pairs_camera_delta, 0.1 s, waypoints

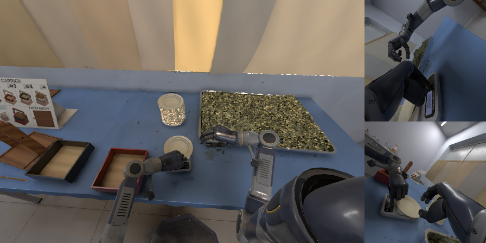R 106 98 583, -62 39 68, -74 -59 -33, 22, tips 15 28 124, 24 65 125, 7 65 125, -10 40 66, -21 39 60. L -1 207 631, 37 26 89, -89 37 26, 0, tips 21 -44 80, 17 -48 125, 6 -43 75, -10 -40 66, -22 -38 60. Base. Head -12 47. Camera 1383, 0 -68 -73

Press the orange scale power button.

R: position x=+0 y=+0 z=+0 rotation rx=-0.1 ry=-0.5 rz=+0.3 grip=-1 thumb thumb_x=+0 thumb_y=+0 thumb_z=+0 index index_x=+0 index_y=+0 index_z=+0 middle middle_x=+0 middle_y=-1 middle_z=+0 ring ring_x=+0 ring_y=+0 ring_z=-1 little little_x=+0 little_y=+0 little_z=+0 | L: position x=-3 y=-8 z=-17 rotation rx=-0.5 ry=-0.3 rz=+0.3 thumb thumb_x=+0 thumb_y=+0 thumb_z=+0 index index_x=+0 index_y=+1 index_z=+0 middle middle_x=+0 middle_y=+0 middle_z=+0 ring ring_x=+0 ring_y=+0 ring_z=+0 little little_x=+0 little_y=+0 little_z=+0 | base forward=+0 left=+0 turn_left=+0.0 | head pan=+0.7 tilt=-0.1
